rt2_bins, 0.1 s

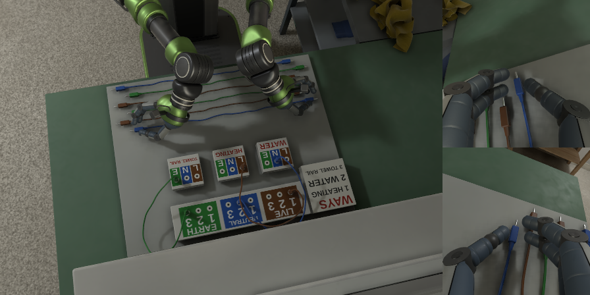R 532 -226 46, 0 -81 -59, -91 -24 33, 16, tips 0 -17 145, 12 16 146, -12 17 146. L 533 255 46, 0 81 -59, 92 -24 -33, 18, tips 0 18 145, 12 -17 147, -12 -17 146. Base. Camera 899 -114 992, -27 9 -96, 20 98 4

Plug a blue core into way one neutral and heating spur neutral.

0 127 128 125 128 128 128 221 128 128 128 128 128 128 128 128 128 128 128 125 128 128 128 218 128 128 128 128 128 128 128 128 128 128 128 128
